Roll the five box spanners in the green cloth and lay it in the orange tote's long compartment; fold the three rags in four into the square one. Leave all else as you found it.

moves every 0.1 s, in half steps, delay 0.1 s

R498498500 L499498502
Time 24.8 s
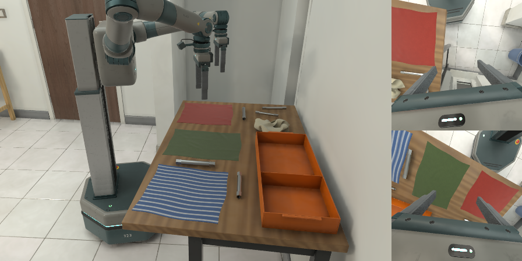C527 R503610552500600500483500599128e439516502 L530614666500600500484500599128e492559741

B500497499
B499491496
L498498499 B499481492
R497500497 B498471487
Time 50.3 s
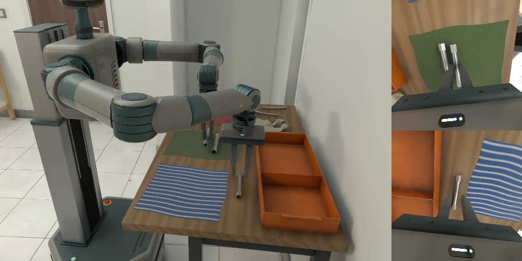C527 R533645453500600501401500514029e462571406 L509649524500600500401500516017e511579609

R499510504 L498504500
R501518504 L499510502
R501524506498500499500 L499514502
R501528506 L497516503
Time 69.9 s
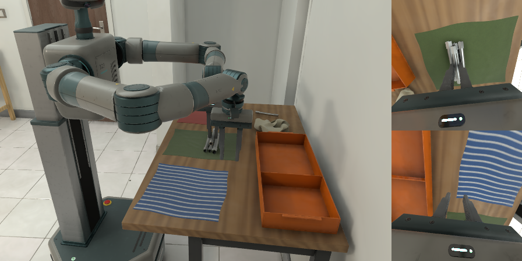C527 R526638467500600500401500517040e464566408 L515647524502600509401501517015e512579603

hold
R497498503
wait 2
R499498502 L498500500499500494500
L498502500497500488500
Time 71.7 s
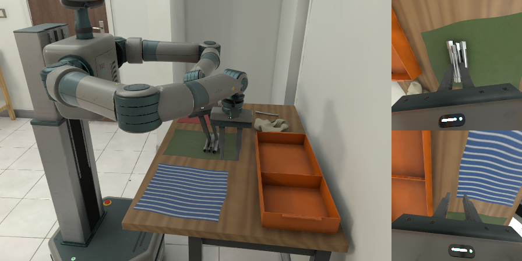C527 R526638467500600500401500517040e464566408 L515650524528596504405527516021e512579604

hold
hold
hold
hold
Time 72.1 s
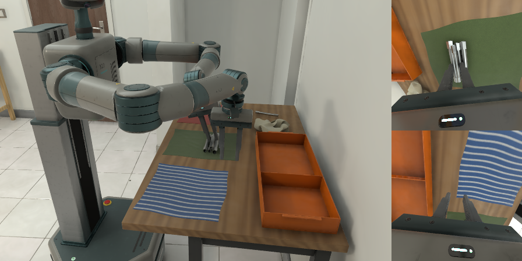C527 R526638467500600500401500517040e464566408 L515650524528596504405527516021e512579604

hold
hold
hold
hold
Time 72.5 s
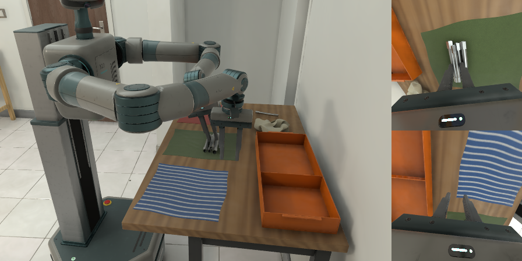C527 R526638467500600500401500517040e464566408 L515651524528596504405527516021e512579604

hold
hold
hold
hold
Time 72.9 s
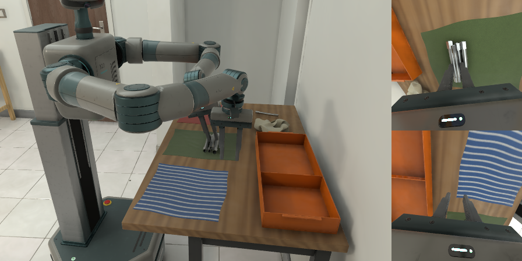C527 R526638467500600500401500517040e464566408 L515651524528596504405527516021e512579604

hold
hold
hold
hold
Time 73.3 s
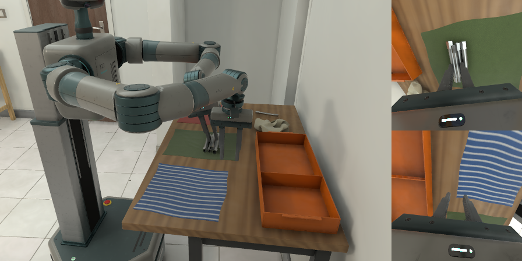C527 R526638467500600500401500517040e464566408 L515651524528596504405527516021e512579604

hold
L499496502
L497478503
L495456505
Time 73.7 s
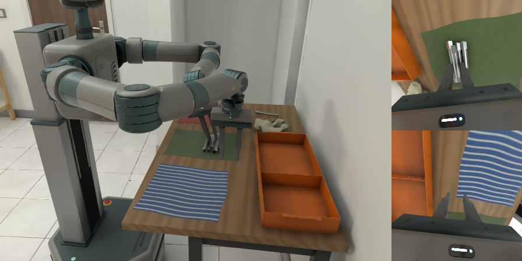C527 R526638467500600500401500517040e464566408 L515651524528596504405527516021e512578604

L501432514500496502500
L511420528501490504500
L532430548498482507500
L548450565496474509507
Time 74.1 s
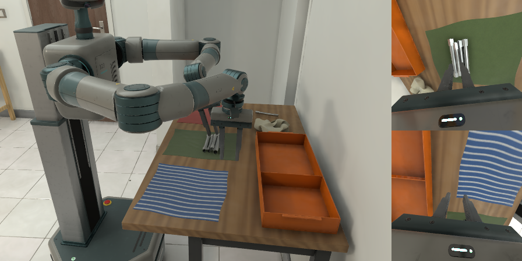C527 R526638467500600500401500517040e464566408 L516641526527596505404526514021e512572607

L562470578495470512500
L567480583493466512500
L569484584493466512500e488494577
L569486584493466512500e487500573
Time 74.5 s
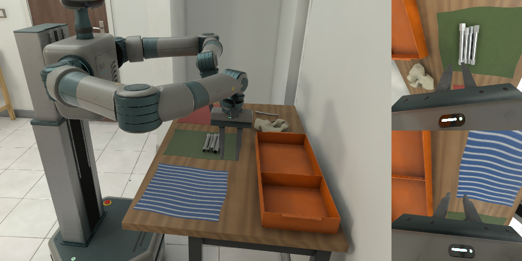C527 R526638467500600500401500517040e464566408 L526636537520598506402520497028e510571620

Re505508503 L571486584495466512500e485498565
L571486582495466512500
L571488582495466512500
L571484582492466510500
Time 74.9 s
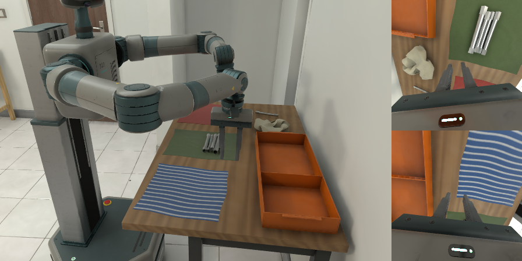C527 R526638467500600500401500517040e464567408 L537634550512599505403513479028e508571630

L569486582492466510500
L569486584492466510500
L571486582494466510500
L573488581494466510500
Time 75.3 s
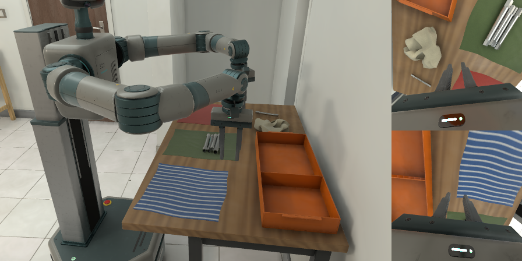C527 R526637467500600500401500517040e464567408 L548632563505600503408506461028e506571637

L572492579496464509500
L570498578496462507500
L569504572497460503500
L567510566498460500500
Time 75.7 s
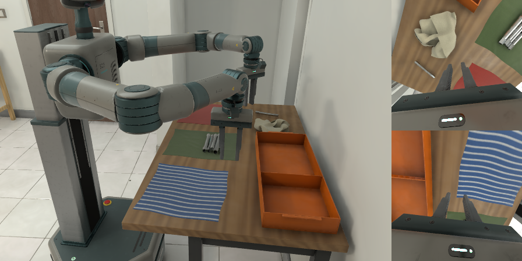C527 R526638467500600500401500517040e464567408 L560631575499600500417500444028e505571640

L566514562500460498500
L564516563501460498500
L564516563501458498500
L564516563501458498500
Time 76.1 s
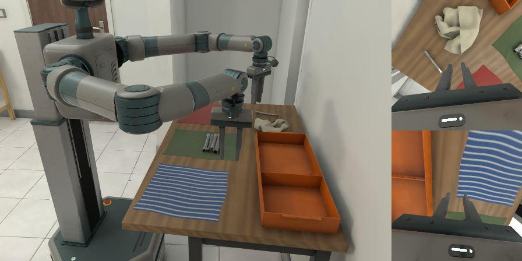C527 R526637467500600500401500517040e464567408 L570634585499600500432499427028e505572639

L564516561502458500500
L564520561502460500500
L559532558501462498500
L553548551501468498500
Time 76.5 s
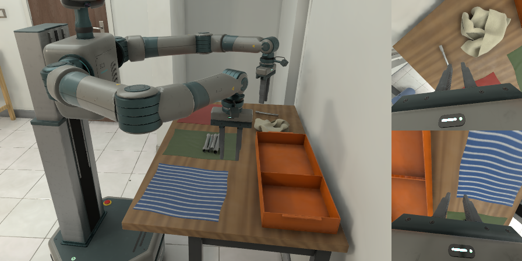C527 R526637467500600500401500517040e464567408 L581637594498600500450499413028e507573634

L537556536500478498500
L522552522500488498500
L508536508
hold
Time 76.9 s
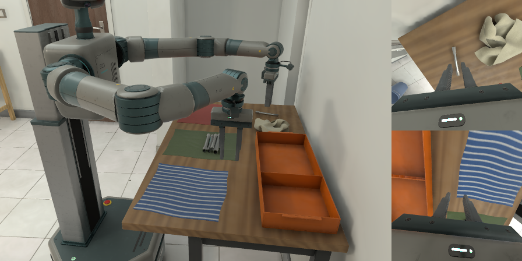C527 R526638467500600500401500517040e464567408 L587645600499600499461499408028e508578631

hold
hold
hold
hold
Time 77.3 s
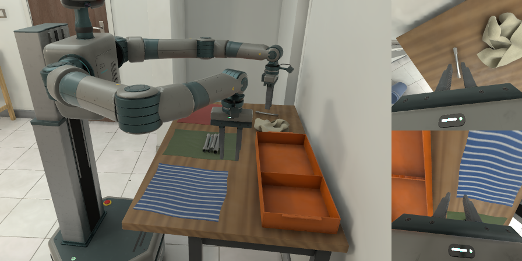C527 R526637467500600500401500517040e464567408 L587647600500600500461499408028e508578631

hold
L496498499
L495498497
hold
L496498499
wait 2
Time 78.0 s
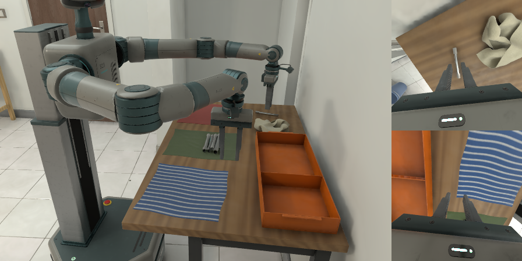C527 R526637467500600500401500517040e464567408 L587647600500600500461499408028e508578631

L496502501
L496508501
L494516499502502500500
L494522499
L494526499
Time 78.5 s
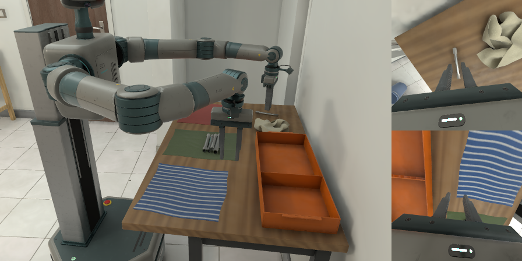C527 R526637467500600500401500517040e464567408 L587649600500600500460500408028e507579631

L494528501
L496528501
L496526501
L498522500
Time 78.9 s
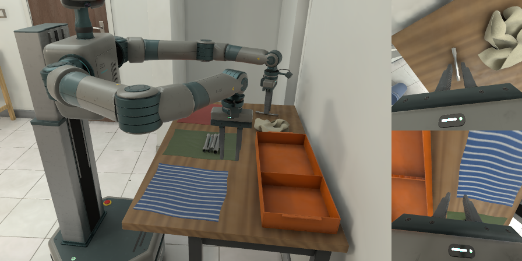C527 R526637467500600500401500517040e464567408 L587653600500600500460500408028e507582631

L496518501
hold
L496504501500502498500
hold
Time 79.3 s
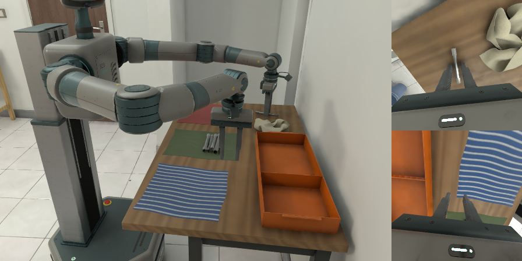C527 R526637467500600500401500517040e464567408 L587656600500600500460500408028e507583631

hold
L498498499500500500500
L498498499500500500472
hold
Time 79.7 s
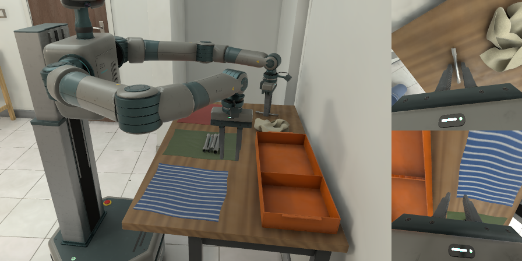C527 R526637467500600500401500517040e464567408 L587656600500600500459500409013e507583632

hold
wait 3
L498476500
L496452501
L493420498500502500500
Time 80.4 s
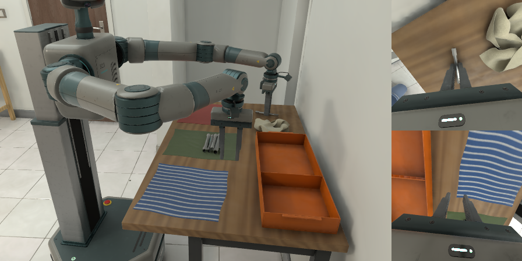C527 R526638467500600500401500517040e464567408 L587654600500600500459500409012e507582632

L484402492500506500500
L464408478498516500500
L440426463499528502500
L418450450499540502500
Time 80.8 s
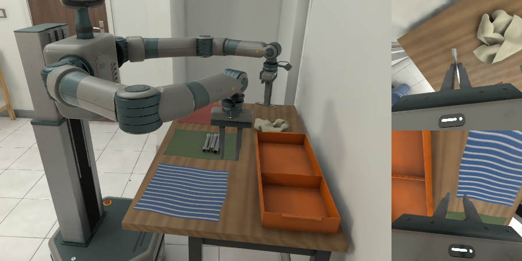C527 R526637467500600500401500517040e464567408 L583640597501600500453500411012e506575636

L406466442500546502500
L401476439500548502500
L401480437500548502500
L401482437499548502500
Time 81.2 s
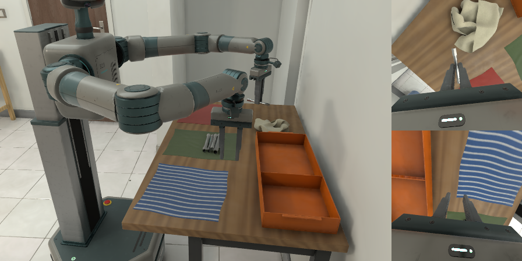C527 R526637467500600500401500517040e464567408 L569636588501600501433501426012e503574643

L401482437499550502500
Re503500503 L400484435499550502500e496492509
L400488433499550502500
L402494427499546502500
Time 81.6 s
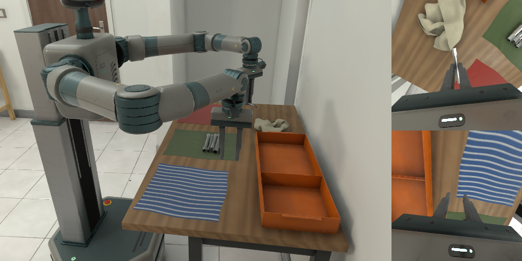C527 R526637467500600500401500517040e464567408 L554633578501600500416501446012e502572646

L407500421499542502500
L412506414500540502500
L416510413500538500500
L417512413500536500500
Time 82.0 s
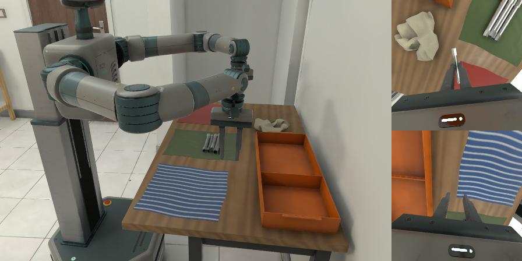C527 R526637467500600500401500517040e464567408 L540634566500600500406500466012e504573642

L417512413498536500500
L417512413499534502500
L417512411499536502500
L417512413500536502500
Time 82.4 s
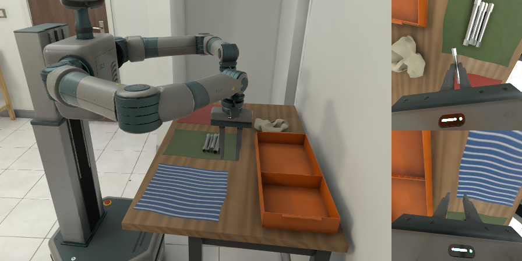C527 R526637467500600500401500517040e464567408 L527636552500600500401500485012e507574634

L417512413500536500500
L417512413500536500500
L417514413498534500500
L420522414498532500500
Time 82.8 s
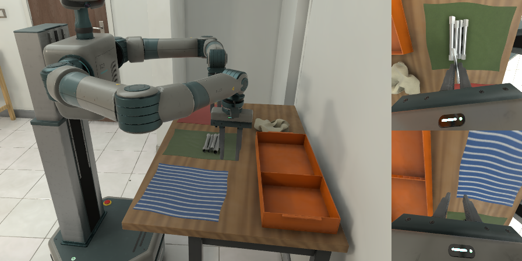C527 R526638467500600500401500517040e464567408 L515638538500600501400500504012e510576622

L424532422498526500500e511518423
L440538438500518500500
L457538457500510500500
L476528477
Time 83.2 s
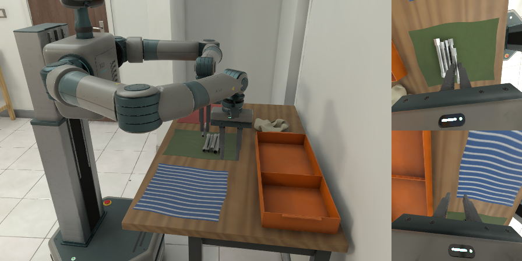C527 R526637467500600500401500517040e464566408 L505644527500600501401500516012e511578611

L487516491
hold
hold
hold
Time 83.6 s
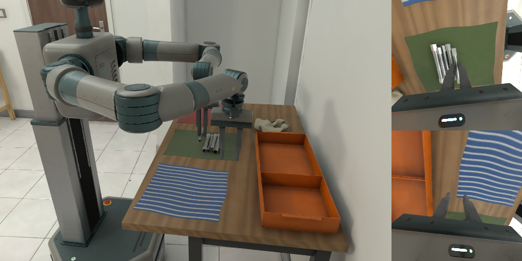C527 R526638467500600500401500517040e464566408 L503646526500600500401500516012e511580610

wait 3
L501498504
hold
hold
L499498502
hold
hold
L504500501500500498500
L510500500499500494500
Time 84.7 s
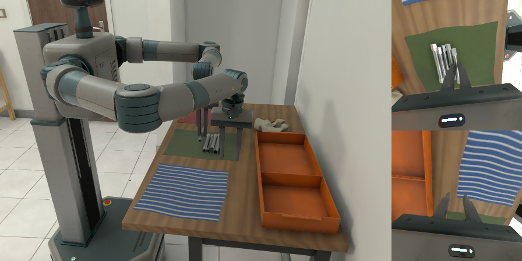C527 R526638467500600500401500517040e464566408 L504646526500600500401500516012e511580610

L518502500498500490500
L524504498497500488500
L528508497497500486500
L526514498497500486500
